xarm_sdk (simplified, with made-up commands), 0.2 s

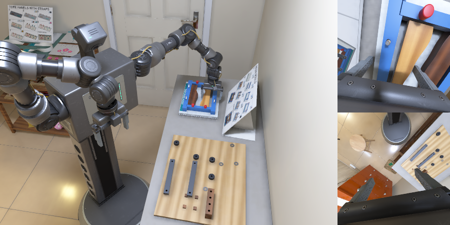R 364 -130 495, 0 0 -100, 0 100 0, 110. L 177 744 49, 0 0 -100, -83 -56 0, 110. Base. Camera 1041 -512 1282, -52 52 -67, 71 70 -1
right.set_servo_cartesian([364.0, -130.1, 494.5, 180.0, 0.0, -180.0])
right.set_gripper_position(850)
left.set_servo_cartesian([176.5, 744.2, 49.4, 180.0, -0.2, -56.1])
left.set_gripper_position(850)
base.move(0.0, 0.0, 0.0)

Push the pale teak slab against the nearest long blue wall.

right.set_servo_cartesian([364.1, -130.1, 494.5, 180.0, 0.0, -180.0])
left.set_servo_cartesian([183.2, 748.9, 44.3, 180.0, 0.0, -56.0])
